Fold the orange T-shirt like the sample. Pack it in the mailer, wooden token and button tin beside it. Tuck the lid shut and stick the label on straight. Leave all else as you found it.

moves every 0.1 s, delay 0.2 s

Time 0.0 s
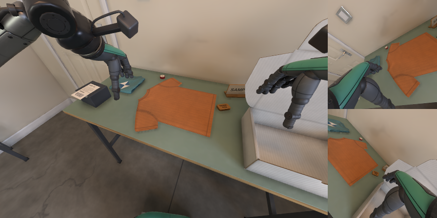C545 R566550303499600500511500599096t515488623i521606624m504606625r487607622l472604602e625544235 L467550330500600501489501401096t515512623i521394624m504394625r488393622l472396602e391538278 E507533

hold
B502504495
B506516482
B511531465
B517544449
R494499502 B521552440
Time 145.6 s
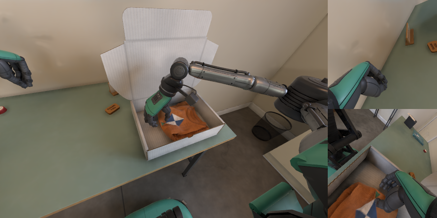C547 R503594320520597509410522463032t515523624i521570625m504570625r487571622l472572609e595543304 L385567335494600497486496401000t515459624i521449625m504451625r487450622l472447609e384541232 E478536

hold
R500496500500500501500 L508500500500502500500t500497500m500499500r500499500
R500492500 L516500501500503499500t500507502i500491502m499491502r499490502l498490502
R500489500499500502500 L521500501500504499500t500527502i501473503m499471503r499470502l497475502
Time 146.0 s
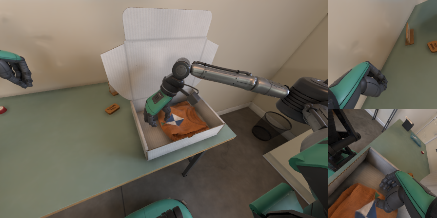C547 R504593320518598508409520463032t515523624i521570625m504570625r487571622l472572609e595543304 L387567335494600497485496401000t515459624i521449625m504450625r487449622l472447609e384541232 E478536

R501489500 L523500501500505499500t501537501i500461501m500462501r499460500l499464499
R502489500499500502500 L524502501500506499500t500535499i499470499m500465498r501470499l501472497
R502488499 L525502501501506499500i499480497l502484496
R502487500499500502500 L526503502501506499500i499491498m500491498r501492498l502491496
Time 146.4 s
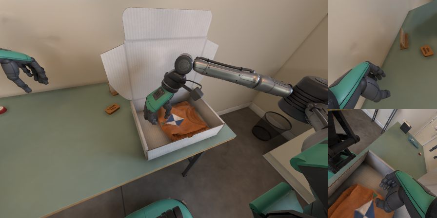C547 R504588320516598507409517463032t515523624i521570625m504570625r487571622l472572609e596542303 L396568336495600498478497403070t515496626i521412627m504410626r487410623l470410609e385542234 E478536

R502486500499500502500 L527503502500506498500
R503487500499500502500e504493498 L528504502500506498500
R503487500499500502500 L528505502500506499500i500499500
R504487500 L528506502500507499500
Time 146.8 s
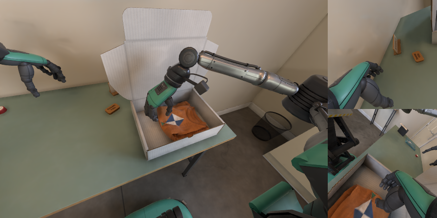C547 R504584320514599506409515462032t515523624i521570625m504570625r487571622l472572609e598540302 L406569337497600499470498405081t515502625i521405626m504405625r487404622l473407608e386544236 E478536

R504486500500500501500 L529506503501507498500
R505487500500500501500 L529506503501507498500e504502507
R506487500 L528507503500507498500
R507487501499500501500 L527507503500507499500
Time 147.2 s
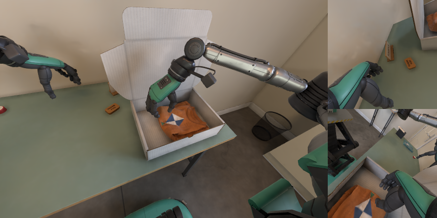C547 R506578320512599505408513462032t515523624i521570625m504570625r487571622l472572609e599538301 L418572338498600500461499408082t515502625i521405626m504405625r487404621l473407608e388545238 E478536

R508487501 L527508503500507499500
R509488501 L526509503501506499500
R509489500500500501500 L526510503500506499500
R510489500 L525512503500506500500
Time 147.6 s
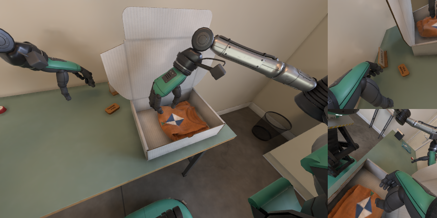C547 R509573320511599504408512462032t515523624i521570625m504570625r487571622l472572609e601536299 L429575339500600500452500412082t515502625i521405626m504405625r487404621l473407608e390547242 E478536

R510490500499500501500 L523513504500505500500
R510490501 L522514504500505500500
R510491501 L520514503500505500500
R510491501500500501500 L519514503500505500500
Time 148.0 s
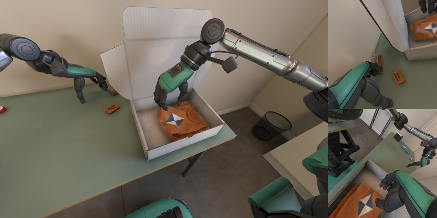C547 R513569321509599504408510462032t515523624i521570625m504570625r487571622l472572609e604535297 L439581341500600500446500416082t515502625i521405626m504405625r487404621l473407608e394550246 E478536

R510492501 L518514503501504500500
R509493500 L517513503501504500500
R508494500 L514511502500503500500
R505496500 L508507501500502499500
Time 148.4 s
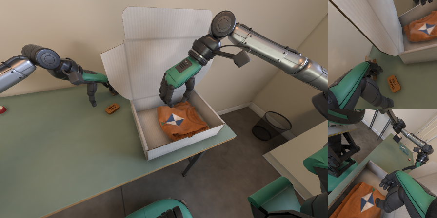C547 R518565321508600504408509462032t515523624i521570625m504570625r487571622l472572609e607534294 L447587343499600500440500420082t515502625i521405626m504405625r487404621l473407608e397553249 E478536

hold
hold
L500498500500500500500
R500500499
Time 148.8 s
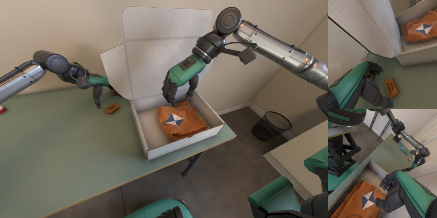C547 R519565321508600504408509462032t515523624i521570625m504570625r487571622l472572609e607534294 L448588343500600500439500421082t515502625i521405626m504405625r487404621l473407608e398554250 E478536

R500504496499500501500
R501508491499500502500
R502512488499500502500
R502514487499500502500
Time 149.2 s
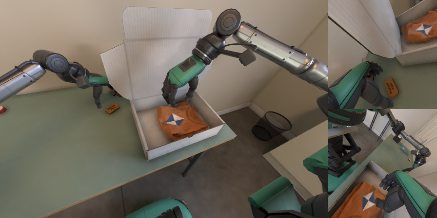C547 R519566319507600503408508462032t515523624i521570625m504570625r487571622l472572609e608534292 L448588343500600500439500421082t515502625i521405626m504405625r487404621l473407608e398554250 E478536

R502515487499500502500
R501516487499500502500
R501518488499500502500
R501519489499500503500
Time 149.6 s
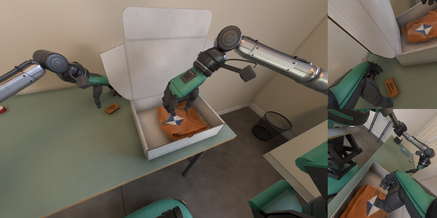C547 R519572314504600502408505462032t515523624i521570625m504570625r487571622l472572609e612535288 L448588343500600500439500421082t515502625i521405626m504405625r487404621l473407608e398554250 E478536

R501520491499500503500
R501520493
R500520494500500501500
R500520495500500501500
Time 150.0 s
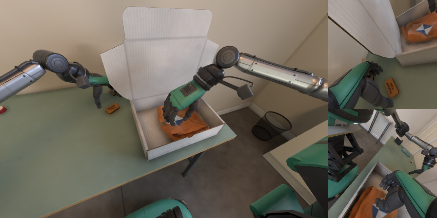C547 R519581310501600500408501462032t515523624i521570625m504570625r487571622l472572609e614535285 L448588343500600500439500421082t515502625i521405626m504405625r487404621l473407608e398554250 E478536

R500521496
R500520497
R500519497
R500518498
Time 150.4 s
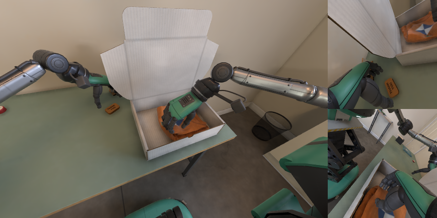C547 R519590309500600500407500462032t515523624i521570625m504570625r487571622l472572609e615536284 L448588343500600500439500421082t515502625i521405626m504405625r487404621l473407608e398554250 E478536

R499517499
R500515499
R500509499
hold
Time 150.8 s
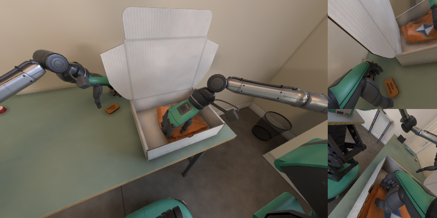C547 R519597308500600500408500462032t515523624i521570625m504570625r487571622l472572609e615538284 L448588343500600500439500421082t515502625i521405626m504405625r487404621l473407608e398554250 E478536

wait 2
Rt500501500
R500495500
R500488501
R500481501
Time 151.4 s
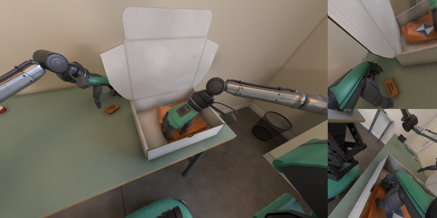C547 R519597308500600500407500462032t515523624i521570625m504570625r487571622l472572609e615538284 L448588343500600500439500421082t515502625i521405626m504405625r487404621l473407608e398554250 E478536

R499479501
R499480502
R498483503501500500500
R497486507502500501500
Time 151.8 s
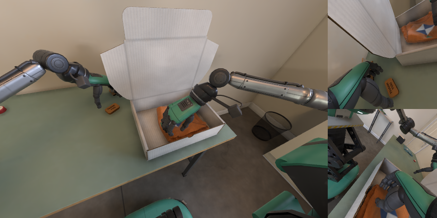C547 R519589309500600500407500462031t515524624i521570625m504570625r487571622l472572609e615537284 L448588343500600500439500421082t515502625i521405626m504405625r487404621l473407608e398554250 E478536

R495488513503500502500
R493490520503500502500e492499511
R490491525503500501500 Le499496500
R489493527504500501500
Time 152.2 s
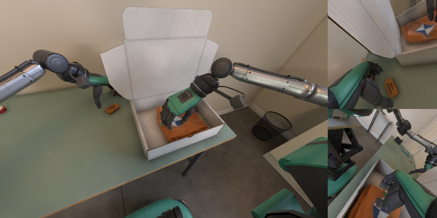C547 R517584314498600504407500462031t515524624i521570625m504570625r487571622l472572609e613536286 L448588343500600500439500421082t515502625i521405626m504405625r487404621l473407608e398554250 E478536

R490497526504500501500
R491499524504500502500
R491500522504500502500
R492501520504500502500
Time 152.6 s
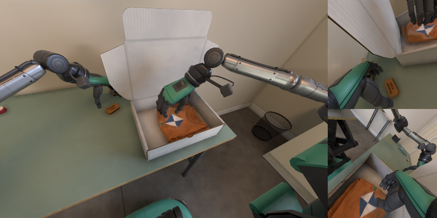C547 R512582325496600509408500462031t515524624i521570625m504570625r487571622l472572609e608538292 L448588343500600500439500421082t515502625i521405626m504405625r487404621l473407608e398553250 E478536

R492501519504500501500
R493501518504500501500
R493502516504500501500
R495503511
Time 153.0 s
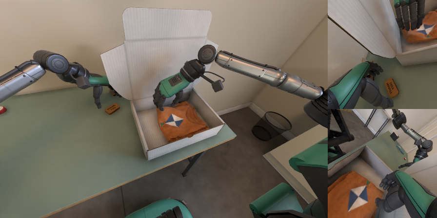C547 R509583333494599514408500462031t515524624i521570625m504570625r487571622l472572609e605539296 L448588343500600500439500421082t515502625i521405626m504405625r487404621l473407608e398553250 E478536

R498501505501500501500
hold
L500500499
hold
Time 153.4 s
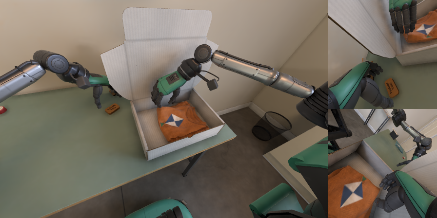C547 R508583336493598516408500462031t515524624i521570625m504570625r487571622l472572609e603540297 L448588343500600500439500421082t515502625i521405626m504405625r487404621l473407608e398553250 E478536

hold
R501504498
R502509497
R502513496
R502514496
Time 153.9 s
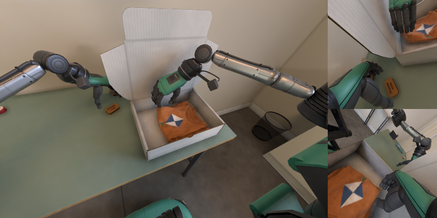C547 R508585336493598516408500462031t515524624i521570625m504570625r487571622l472572609e604540297 L448589343500600500439500421082t515502625i521405626m504405625r487404621l473407608e398553250 E478536

R501516497
R500516499
R500516500
R500515500
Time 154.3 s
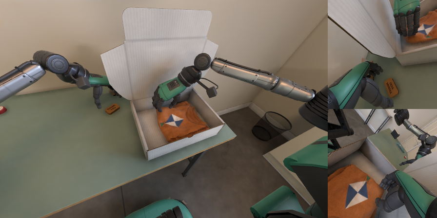C547 R508591335493598516408500462031t515524624i521570625m504570625r487571622l472572609e604542296 L448589343500600500439500421082t515502625i521405626m504405625r487404621l473407608e398553250 E478536

R499514500
R499512501
R499507501
R500503500t500499500
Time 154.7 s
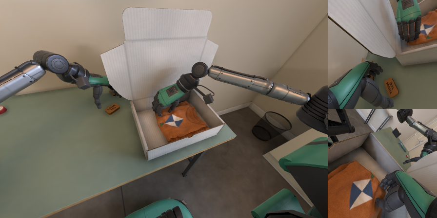C547 R508597335493598516408500462031t515524624i521570625m504570625r487571622l472572609e604543296 L448589343500600500439500421082t515502625i521405626m504405625r487404621l473407608e398553250 E478536

hold
hold
hold
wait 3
Ri500501500
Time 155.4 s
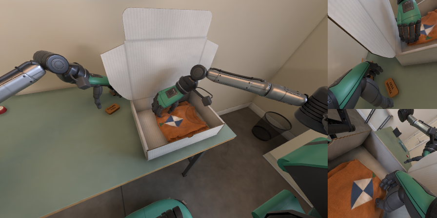C547 R508598335493598516408500462032t515523624i521570625m504570625r487571622l472572609e604544296 L448589343500600500439500421082t515502625i521405626m504405625r487404621l473407608e398553250 E478536

Rt500501500
hold
R501496500 L500500500
R501488500 L500502500
R500481500 L500504500
R501476499 L500505500
R502474498 L500505499
R504473497499500499500i500499500 L500505499
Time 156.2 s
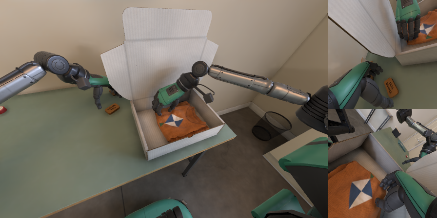C547 R508593335493598516408500462032t515524624i521571625m504570625r487571622l472572609e604542296 L448590343500600500439500421082t515502625i521405626m504405625r487404621l473407608e398554250 E478536

R507474496498500499500t500499500 L500506499
R512473496497500499500e505490496 L500506500
R517474495496500499500e508488493 L500506500
R522473495496500498500 L501506500
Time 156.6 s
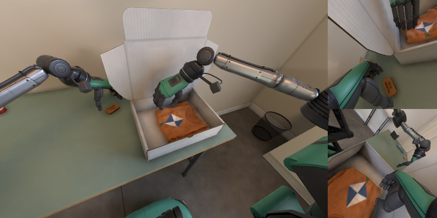C547 R511582334494599515408500462031t515523624i521570625m504570625r487571622l472572609e606539295 L448592343500600500439500421082t515502625i521405626m504405625r487404621l473407608e398555249 E478536

R525475494496500498500 L501507499
R526477495496500498500 L500507499
R525480496496500498500 L500506499
R525482498497500497500 L500506500
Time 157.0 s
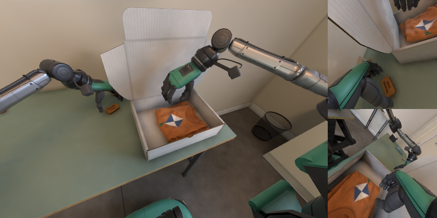C547 R521570331497600509408500462032t515523624i521570625m504570625r487571622l472572609e610535290 L449595343500600500439500421082t515502625i521405626m504405625r487404621l473407608e398556249 E478536

R525485499498500496500 L500506500
R525486500498501496500 L500506499
R525488501498501496500 L500506499
R524490501499500495500 L500506499
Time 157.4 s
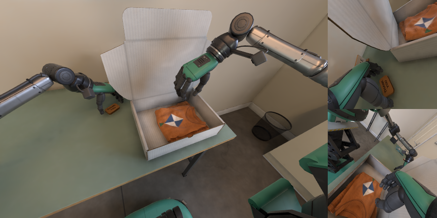C547 R531564331500600506408503462032t515523624i521570625m504570625r487571622l472572609e613533286 L449598343500600500439500421082t515502625i521405626m504405625r487404621l473407608e398557248 E478536

R523492502499500495500 L500505500
R522494502499500496500 L500504500
R517496501 L500503500
hold
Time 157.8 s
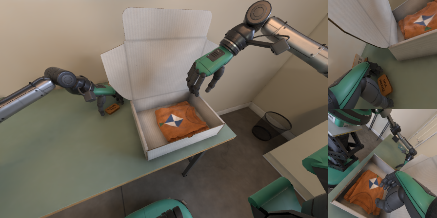C547 R541561331506600504408507462032t515523624i521570625m504570625r487571622l472572609e615532284 L448600342500600500439500421082t515502625i521405626m504405625r487404621l473407608e399558248 E478536

R501499500499500499500
hold
hold
hold
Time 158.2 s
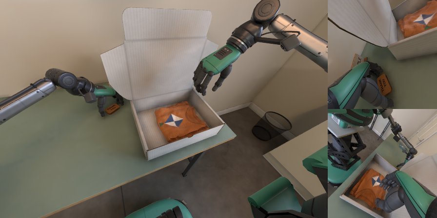C547 R544560332508600503408508462032t515523624i521570625m504570625r487571622l472572609e615532284 L448601342500600500439500421082t515502625i521405626m504405625r487404621l473407608e399558248 E478536

Lt500495500i500505500m500506500r500506500l500507501
Lt500490500i500510500m500511500r500512500l500512501
Lt500489500i500511500m500512500r500512500l500505501
Lt500490500i500511500m500511500r500511500l499500499
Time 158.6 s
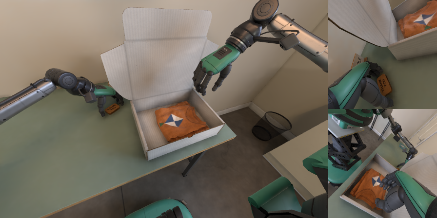C547 R544560331508600503408509462032t515523624i521570625m504570625r487571622l472572609e615532284 L448601342500600500439500421072t515497625i521410626m504410625r487410621l473414610e399558248 E478536

Lt500492500i500504500m500505500r500505500l499501499
Lt500502500i500504500m500504500r500504500
Lt500498500i500501500m500501500r500503500l500505500
Lt500492500i500504500m500502500
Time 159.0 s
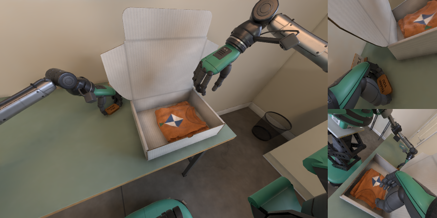C547 R544560331508600503408509462032t515523624i521570625m504570625r487571622l472572609e615532284 L448601342500600500439500421058t515492625i521418626m504419625r487420622l472418609e399558248 E478536

Lt501484499i500505500
Li500506499m500503499
Lt501485498i500509499m500506499r500503500l500502500
Li500510499m500507499l500503500
hold
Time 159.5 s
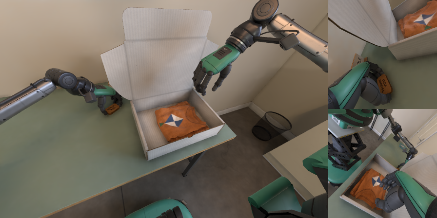C547 R544560331508600503408509462032t515523624i521570625m504570625r487571622l472572609e615532284 L448601342500600500439500421055t515488625i521418626m504418625r487422622l472420609e399558248 E478536

hold
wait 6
L500496499
L500492499
L500490500
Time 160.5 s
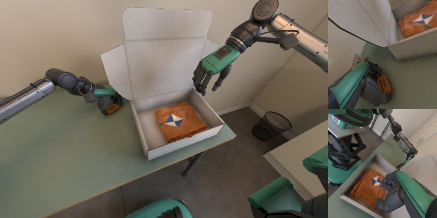C547 R544560331508600503408509462032t515523624i521570625m504570625r487571622l472572609e615532284 L448601342500600500439500421055t515489624i521418626m504419625r487425622l472423609e399558248 E478536

L499490499
L498490497
L497490495
L496491494
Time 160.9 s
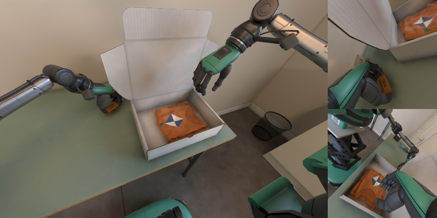C547 R544560331508600503408509462032t515523624i521570625m504570625r487571622l472572609e615532284 L448597342500600500439500421055t515489624i521418626m504419625r487425622l472423609e398557248 E478536

L496493494
L497496497
hold
Lt499486499m501506499
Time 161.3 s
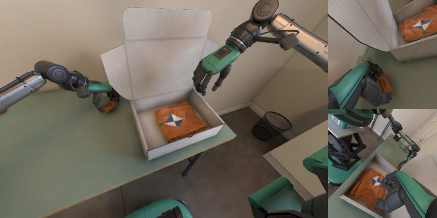C547 R544560331508600503408509462032t515523624i521570625m504570625r487571622l472572609e615532284 L447594340500600500439500421055t515489624i521418626m504419625r487425622l472423609e396556246 E478536

hold
L499498499
L493493495500499500500
L486488491500498500500
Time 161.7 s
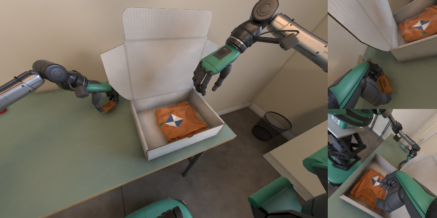C547 R544560331508600503408509462032t515523624i521570625m504570625r487571622l472572609e615532284 L447594340500600500439500421055t514489624i521419626m504419625r487425622l472423609e396556246 E478536

L482484489500498500500
L482483487500498500500t502485499
L484483486500498500500
L486483485500497500500e488490485
